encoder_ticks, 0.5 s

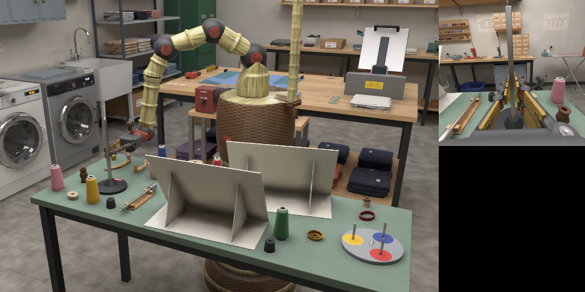R joints 36 59 39 71 120 85 9, 712 -204 161, 92 39 0, 39 -92 0, 11. Torso joints 372. Base. Camera 1533 1287 805, -66 -67 -35, -71 70 1
2461,2718,2496,2860,3418,3012,2147,11,372,0,0,2048

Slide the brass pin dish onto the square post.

2460,2720,2495,2858,3420,3010,2149,34,372,0,0,2048
